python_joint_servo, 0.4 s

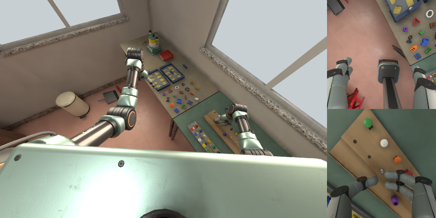R joints 10 23 64 24 -76 83, 443 -429 34, 0 1 -100, -6 -100 -1, 12, tips 0 -15 130, 12 14 131, -12 14 130. L joints 38 -9 70 -8 -108 93, 599 164 261, 0 0 -100, 0 -100 0, 126, tips 0 75 145, 12 -74 147, -12 -74 147. Torso joints 890. Base. Camera 119 2 852, 47 2 -88, 5 -100 0
right.servo_j([0.166, 0.406, 1.121, 0.419, -1.322, 1.447])
right.gripper.move(0.012)
right.move_thumb(0.000, -0.015, 0.130)
right.move_index(0.012, 0.014, 0.131)
right.move_middle(-0.012, 0.014, 0.130)
left.servo_j([0.658, -0.159, 1.225, -0.133, -1.886, 1.628])
left.gripper.move(0.126)
left.move_thumb(0.000, 0.075, 0.145)
left.move_index(0.012, -0.074, 0.147)
left.move_middle(-0.012, -0.074, 0.147)
torso.move(0.890)
base.move(0.000, 0.000, 0.000)

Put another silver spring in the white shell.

right.servo_j([0.191, 0.394, 1.049, 0.407, -1.274, 1.423])
right.move_index(0.012, 0.013, 0.131)
